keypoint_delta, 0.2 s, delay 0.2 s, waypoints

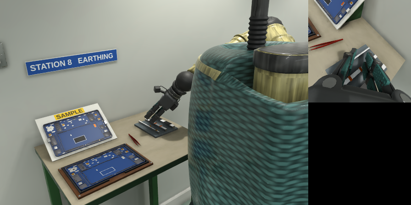R -29 472 1081, -65 74 17, 25 0 97, 28. Camera 1337, -1 35 94, 100 4 0

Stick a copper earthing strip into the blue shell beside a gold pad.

R503507484495487556522487545
